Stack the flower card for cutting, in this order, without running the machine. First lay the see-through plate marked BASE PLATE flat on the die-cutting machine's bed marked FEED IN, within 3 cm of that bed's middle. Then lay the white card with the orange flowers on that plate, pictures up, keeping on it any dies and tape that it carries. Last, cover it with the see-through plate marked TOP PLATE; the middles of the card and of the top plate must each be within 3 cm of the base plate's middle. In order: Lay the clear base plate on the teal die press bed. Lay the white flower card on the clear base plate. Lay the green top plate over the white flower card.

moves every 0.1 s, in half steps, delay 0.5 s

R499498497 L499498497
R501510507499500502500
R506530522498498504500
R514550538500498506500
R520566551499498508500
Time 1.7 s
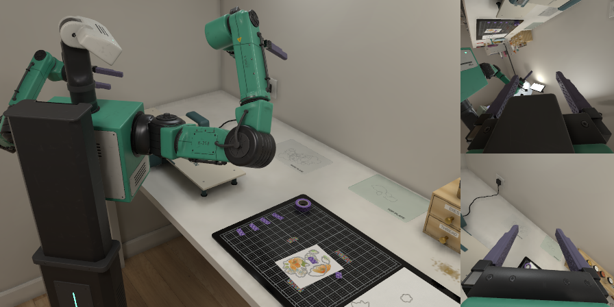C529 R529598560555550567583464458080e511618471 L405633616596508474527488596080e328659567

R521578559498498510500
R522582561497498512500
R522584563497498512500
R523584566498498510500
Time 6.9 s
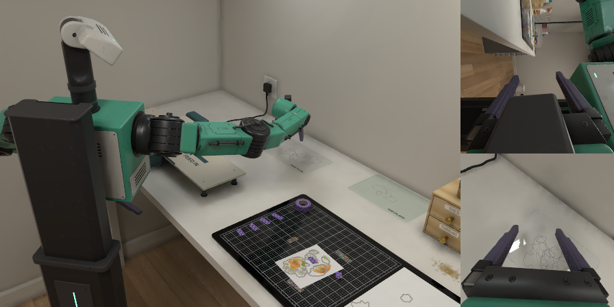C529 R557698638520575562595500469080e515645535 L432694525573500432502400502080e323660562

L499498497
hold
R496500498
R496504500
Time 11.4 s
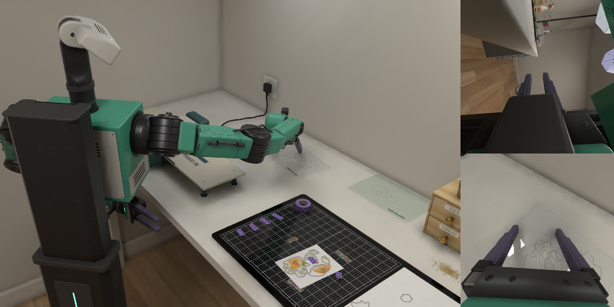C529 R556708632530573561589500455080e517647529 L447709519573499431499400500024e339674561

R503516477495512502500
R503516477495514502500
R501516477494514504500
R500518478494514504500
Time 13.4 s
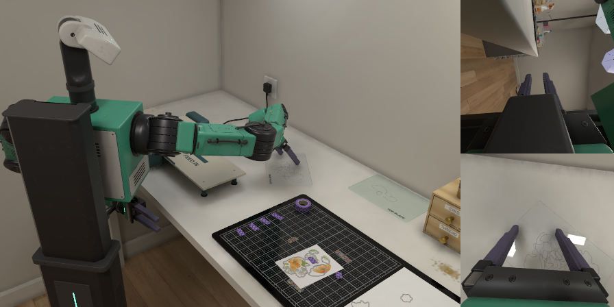C529 R554708615549580533555500417080e519643525 L447709519573500431499400500024e339674561

R485518463495526511500
R488518467496522509500
R491516470497516507500
R496516479498510506500
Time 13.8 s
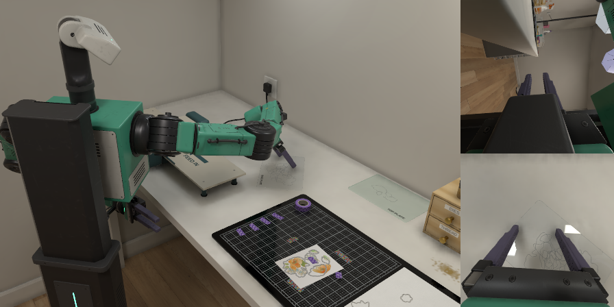C529 R551708609550584521538500407080e519643526 L447709519573500431499400500024e339674561

hold
hold
R499518487499504508500
R498518480498508510500
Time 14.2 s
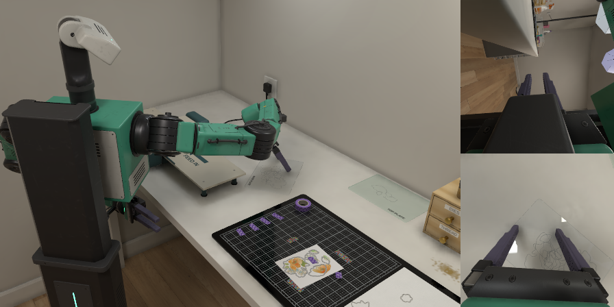C529 R548708604549586513525500403080e519642525 L447709519573500431499400500024e339674561

R498518469498514510500
R500518459498520510500
R498518447497524512500
R497518440498528514500
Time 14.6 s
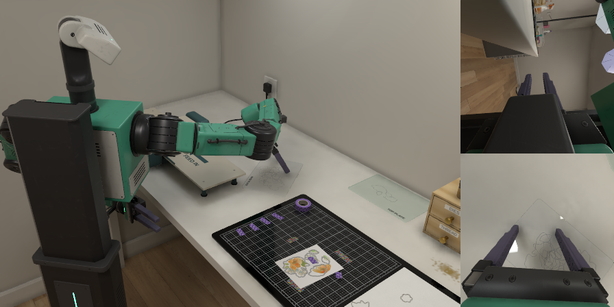C529 R548708603548587511522500403079e520642525 L447709519573500432499400500024e339674561

R494518435499530517500
R491518432499530517500
R489518433501530518500
R486518434502530520500
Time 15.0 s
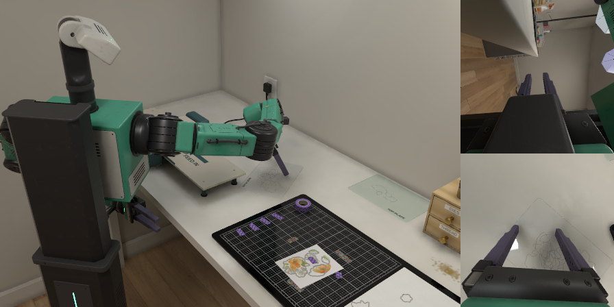C529 R547708595542590504510500400079e521641522 L447709519573500431499400500024e339674561

R479518435502530520500
R473518435504526521500
R464520435505520524500
R455520436507516525500
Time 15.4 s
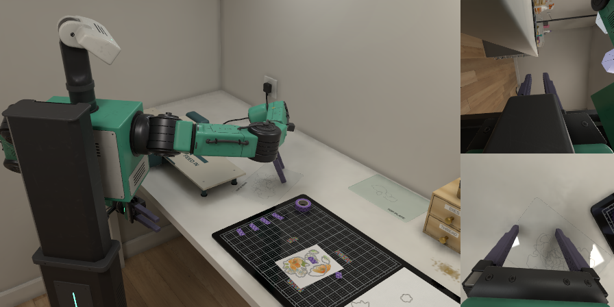C529 R545709582532595497489500401079e523638514 L447709519573500431499400500024e339674561

R441520439508510527500
R429518441509506530500
R421518439510502532500e484456444
R417516438512500533500e479460441
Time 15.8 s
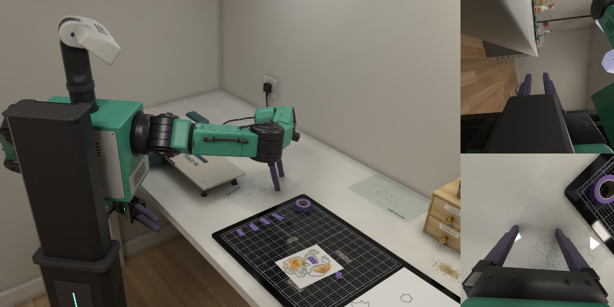C529 R539709570516599495471500404079e523632504 L447709519573500431499400500024e339674561

R414516436510500532500
R414516436509500530500
R416516442510498528500
R423516446508496527500
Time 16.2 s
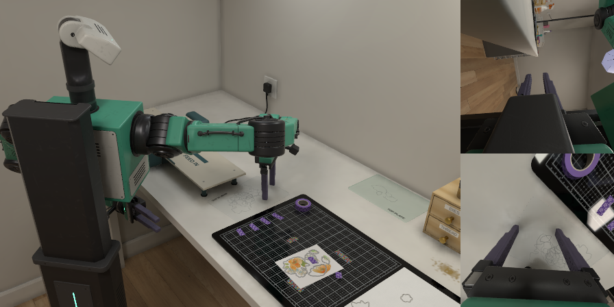C529 R526709558496600502466500406079e521621491 L447709519573500431499400500024e339674561

R432516455506494522500
R440516462506490518500
R453516472504490512500
R465516479501490507500
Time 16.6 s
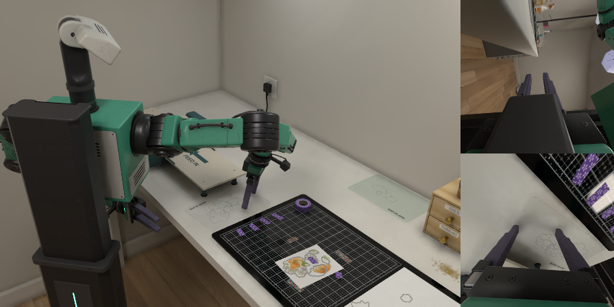C529 R508709546475596509466500406079e515613480 L447709519573500431499400500024e339674561

R479516487500494504500
hold
hold
L512500498499496502497
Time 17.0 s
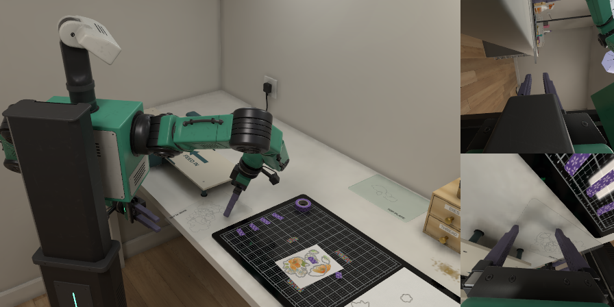C529 R497708539463592511471500404079e511610475 L447709519573500431499400500024e339674561

R494514493 L521500496499492502496
R497496492 L524500495502490501500
R505478487500498500500e485494483 L521500496502490501480
R521470476498492495500e481488479 L510500496
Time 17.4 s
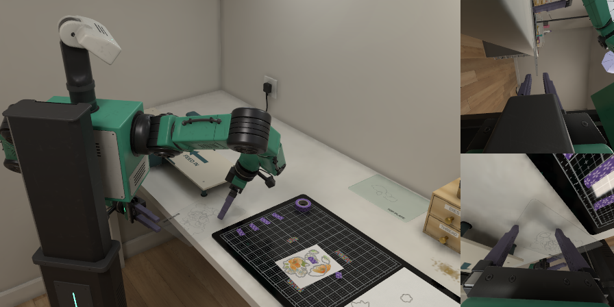C529 R495708538461591511474500404079e511610474 L447709519573500431500400500024e339674561

R534476460495484487500e479482483
R547482448492478484500
R557482441492474482496
R563480442493474480500
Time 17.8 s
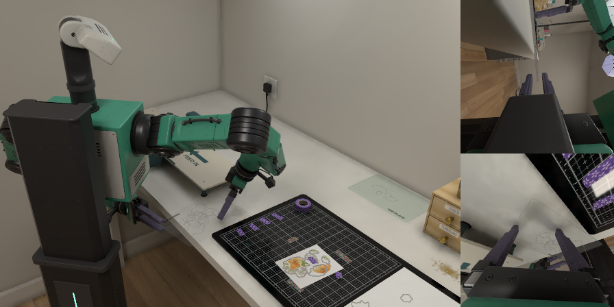C529 R496707536461591510474500403080e509609472 L452709519577500436500400500003e340676560

R566482445494474478485 L499500497
R571484454494472478500 L502486494500500500500
R575486464497474475489e485494489 L507472488498500499500
R577488476503476473500e486500488 L518466473496500498500
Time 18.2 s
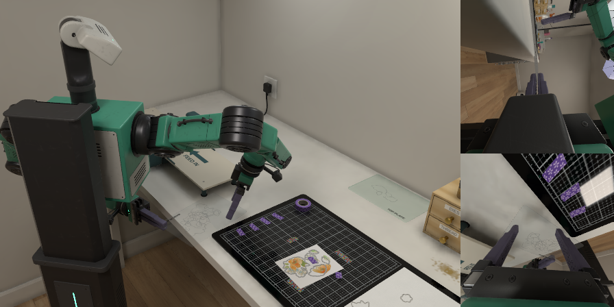C529 R504702528469595502486498401080e504605469 L453709518578500437500400500002e340676560

R577492486507478473490e487502488 L528464458
R574496498511482472500 L534448464496502498500e531494524
R569500511511484472490 L534428481494500498500e529484534
R561502519512484470500 L533430505496494494500e521488524
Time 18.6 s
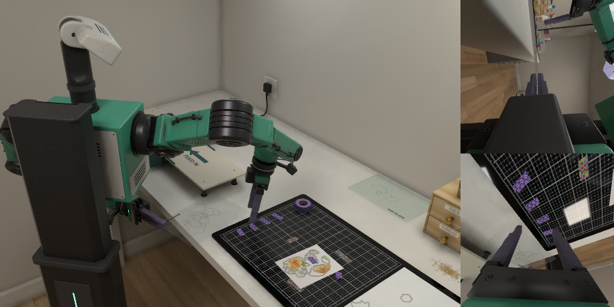C529 R521698516488599493508494401054e499602466 L453707518578501438501400500003e339675561

R556502521513484469491 L534444523498484490500e510498506
R551502517513486469500 L529466529499476491500e499506491
R545504512512484470491 L525484530500472496500
R536504506510482472500 L523494529501470498500
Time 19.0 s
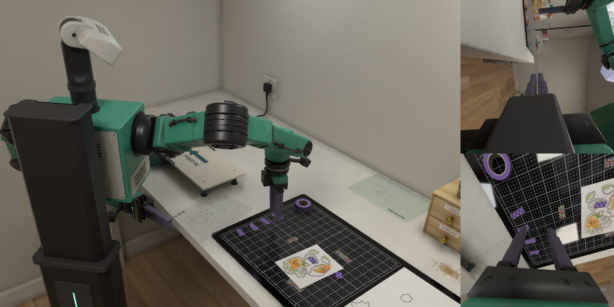C529 R536698515506600499520498402034e498603464 L459698511578499437501400503002e345673566

R529504499507480473493 L521496528501468498500
R520504489504478476500 L520496530499468497500
R513502479501476477500 L520496530500470496500
R505500476499478480500e488462514 L521496528502470496500
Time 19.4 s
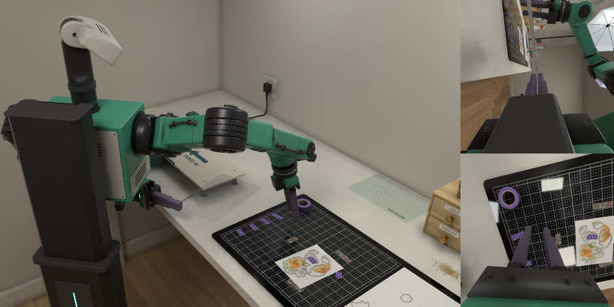C529 R549699519527596510532501405016e497604462 L467688516585494448496400505002e346673566

R502500475500480485492e503428551 L520496530503468499500
R501502472496480488500e511426567 L519496534502468501500
R504500465493480484500e513444564 L518498535502470501500
R498498458493476484500e515450573 L517500533501470503500
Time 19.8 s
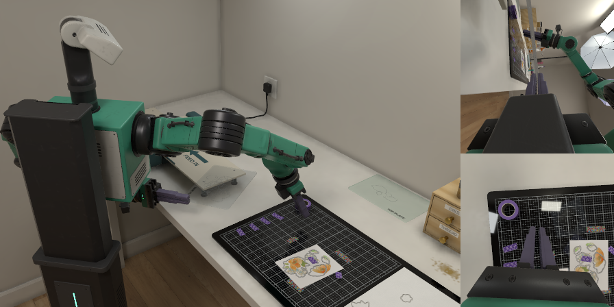C529 R555700518542589519546497411008e494605460 L472688523595494470495400504002e345677561

R489498454495472487500e513462564 L514502534502470505500
R484498450493468491500e509480541 L513502536502470505500
R488496445492468488500e511492526 L514500534501470503500
R486498440492468488500e516498524 L515500532501470503500
